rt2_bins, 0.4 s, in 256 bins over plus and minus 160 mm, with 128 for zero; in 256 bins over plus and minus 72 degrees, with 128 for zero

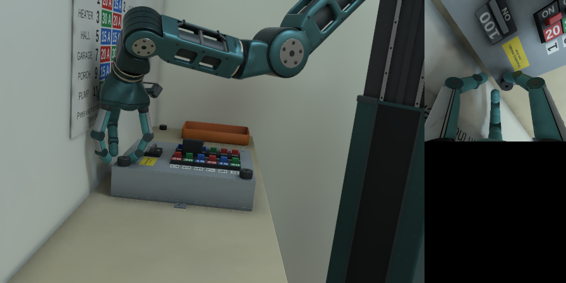R 557 -203 77, 4 -5 -100, 17 98 -4, 34, tips 0 -25 153, 23 13 153, -21 12 153. Base. Camera 900 515 300, -61 -76 -23, -79 60 10

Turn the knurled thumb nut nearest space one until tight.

0 140 144 128 128 128 128 199 128 128 128 128 128 128 128 128 128 128 128 128
